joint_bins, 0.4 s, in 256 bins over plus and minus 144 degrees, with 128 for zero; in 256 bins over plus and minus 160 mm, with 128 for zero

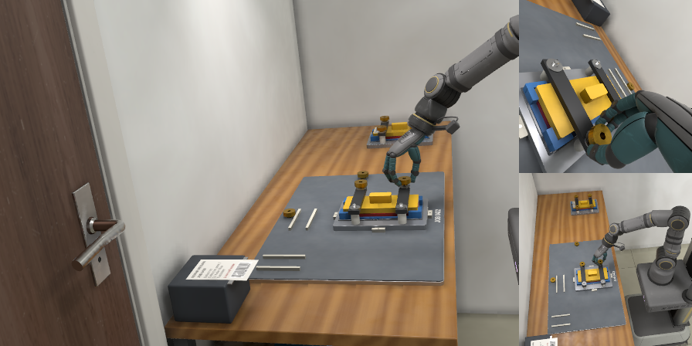R joints 18 -8 -8 132 43 38 -78, 396 -74 836, -2 0 -100, 93 36 -2, 21, tips 12 22 104, 20 56 105, 5 56 105. Torso joints 389. Base. Camera 285 1287 1338, 30 -90 -31, -95 -27 -14

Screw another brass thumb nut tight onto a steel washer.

156 120 165 131 101 121 190 22 128 128 128 128 128 128 128 128 128 128 128 128 128
